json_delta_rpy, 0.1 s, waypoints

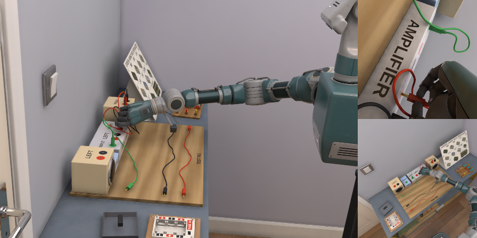R 766 -264 88, 88 -29 -39, 31 95 0, 0, tips 17 38 105, 18 60 108, 6 45 63, -10 43 56, -22 41 51. Base. Camera 379 1306 776, 10 -92 -38, -99 -13 6

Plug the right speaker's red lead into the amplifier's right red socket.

{"arm": {"position": {"x": -0.1, "y": 0.3, "z": -6.6}, "rotation": {"roll": -0.1, "pitch": 0.3, "yaw": -0.5}, "thumb": {"thumb_x": 0.8, "thumb_y": 4.3, "thumb_z": -2.9}, "index": {"index_x": 1.0, "index_y": -5.9, "index_z": -2.9}, "middle": {"middle_x": 0.0, "middle_y": -1.0, "middle_z": 3.2}, "ring": {"ring_x": 0.0, "ring_y": -1.0, "ring_z": 3.0}, "little": {"little_x": 0.0, "little_y": 0.0, "little_z": 2.0}}, "base": {"forward": 0.1, "left": 0.0, "turn_left": 0.0}}
